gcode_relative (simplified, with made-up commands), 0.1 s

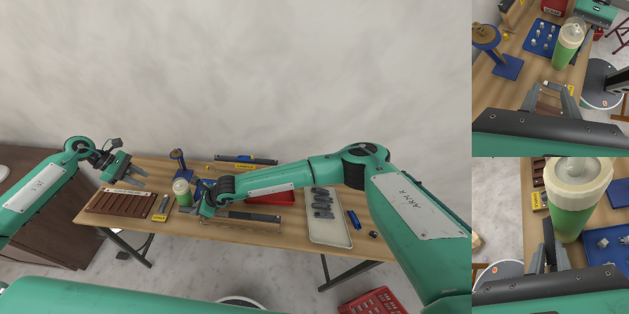R 454 209 66, 0 65 -76, 100 0 0, 19. L 501 404 167, 11 -63 -77, -98 -18 0, 38. Base. Camera 137 12 679, 71 8 -70, 11 -99 0

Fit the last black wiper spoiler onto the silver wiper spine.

T1 G91 G1 X0.0 Y-2.4 Z0.3 A0.0 B0.0 C0.0 S0.3
